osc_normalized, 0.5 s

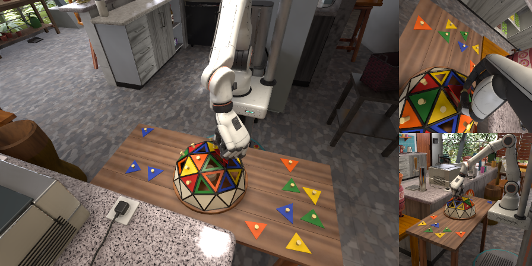R 524 71 196, 6 -32 -95, 34 90 -28, 0, tips 24 50 155, 26 79 157, 9 63 92, -15 60 81, -31 59 74. Base. Camera 1008 186 789, -65 -29 -70, -36 93 -4

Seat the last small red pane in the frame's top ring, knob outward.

[0.004, -0.034, -0.075, 0.043, -0.009, 0.002, 0.99, 0.000, 0.000, 0.000, 0.000, 0.000, 0.000, 0.000, 0.000, 0.000, 0.000, 0.000, 0.000, 0.000, 0.000, 0.000, 0.000, 0.000, 0.000]
